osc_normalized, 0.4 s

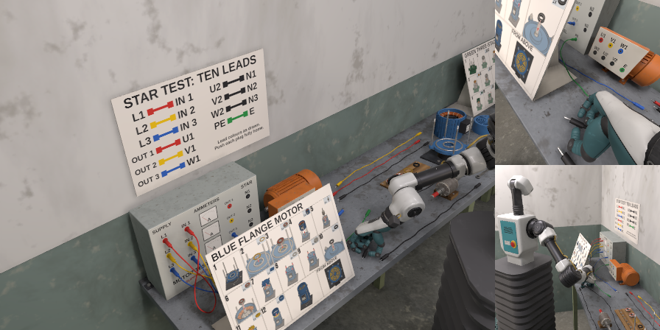R 319 -282 -4, 10 28 -96, 93 -36 0, 10, tips 17 29 106, 17 65 108, 6 43 74, -10 41 66, -21 39 60. Base. Camera 456 801 1004, 16 -84 -52, -99 -13 -9

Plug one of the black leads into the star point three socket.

[0.005, 0.002, -0.005, 0.000, 0.000, 0.000, 0.90, 0.001, 0.025, 0.005, 0.003, -0.035, 0.001, 0.000, 0.000, 0.000, 0.000, 0.000, 0.000, 0.000, 0.000, 0.000, 0.000, 0.000, 0.000]
